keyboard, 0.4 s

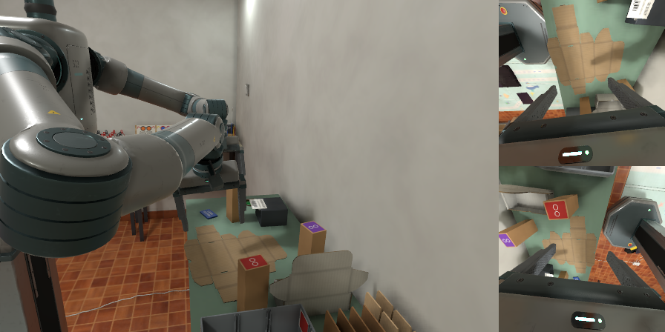R -78 372 682, 4 94 33, -98 10 -17, 128. L -77 390 946, 12 94 -32, 94 0 35, 128. Base. Camera 619, 1 31 95, 100 -3 0

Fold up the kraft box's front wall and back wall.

R> a8 f3 w26 q7 l3
